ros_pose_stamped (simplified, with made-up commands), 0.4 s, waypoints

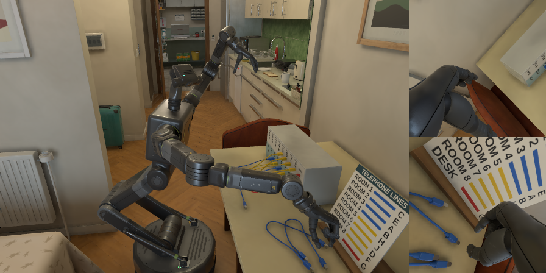R 682 -563 873, 11 -41 -91, 97 25 0, 13, tips 15 27 124, 16 67 125, 6 43 74, -10 40 66, -22 39 59. L 400 298 1266, 0 0 -100, -100 0 0, 96, tips 15 12 123, 21 -106 124, 4 -106 125, -13 -107 122, -28 -104 102. Base. Camera 408 -1289 1557, -14 90 -40, 99 15 -2
right_pose: {position: {x: 0.6815, y: -0.5626, z: 0.8725}, orientation: {x: 0.596, y: 0.773, z: -0.133, w: 0.171}}
right_gripper: {position: 0.0133}
right_thumb: {thumb_x: 0.0154, thumb_y: 0.0269, thumb_z: 0.1243}
right_index: {index_x: 0.0156, index_y: 0.0672, index_z: 0.1255}
right_middle: {middle_x: 0.0062, middle_y: 0.0433, middle_z: 0.0739}
right_ring: {ring_x: -0.0097, ring_y: 0.0402, ring_z: 0.0660}
right_little: {little_x: -0.0216, little_y: 0.0392, little_z: 0.0591}
left_pose: {position: {x: 0.4000, y: 0.2983, z: 1.2658}, orientation: {x: 0.707, y: -0.707, z: -0.001, w: 0.001}}
left_gripper: {position: 0.0960}
left_thumb: {thumb_x: 0.0150, thumb_y: 0.0120, thumb_z: 0.1231}
left_index: {index_x: 0.0211, index_y: -0.1057, index_z: 0.1242}
left_middle: {middle_x: 0.0040, middle_y: -0.1062, middle_z: 0.1253}
left_ring: {ring_x: -0.0125, ring_y: -0.1069, ring_z: 0.1215}
left_little: {little_x: -0.0281, little_y: -0.1044, little_z: 0.1022}
base: {forward: 0.0000, left: 0.0000, turn_left: 0.000}

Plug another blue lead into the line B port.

right_pose: {position: {x: 0.6819, y: -0.5642, z: 0.8474}, orientation: {x: 0.581, y: 0.752, z: -0.191, w: 0.247}}
right_gripper: {position: 0.0081}
right_thumb: {thumb_x: 0.0154, thumb_y: 0.0314, thumb_z: 0.1233}
right_index: {index_x: 0.0156, index_y: 0.0627, index_z: 0.1245}
right_middle: {middle_x: 0.0061, middle_y: 0.0434, middle_z: 0.0741}
right_ring: {ring_x: -0.0098, ring_y: 0.0402, ring_z: 0.0658}
right_little: {little_x: -0.0211, little_y: 0.0392, little_z: 0.0588}
left_pose: {position: {x: 0.3999, y: 0.2981, z: 1.2659}, orientation: {x: 0.707, y: -0.707, z: -0.001, w: 0.001}}
base: {forward: -0.0002, left: 0.0001, turn_left: 0.000}
